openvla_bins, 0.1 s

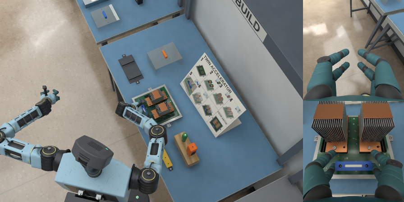R -33 55 2172, 60 5 80, 43 82 -37, 80, tips 19 -48 131, 19 48 131, -19 50 131, -19 -50 131. L -594 -41 2103, -7 -35 93, 99 -11 3, 19, tips 19 17 131, 19 -18 131, -19 -17 131, -19 18 131. Base. Camera 2907, -1 -41 -91

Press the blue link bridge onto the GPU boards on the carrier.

128 128 128 128 128 128 184 128 128 128 128 128 128 128 128 128 128 129 128 128 128 128 128 128 128 43 128 128 128 128 128 128 128 128 128 128 128 128 128 128 128
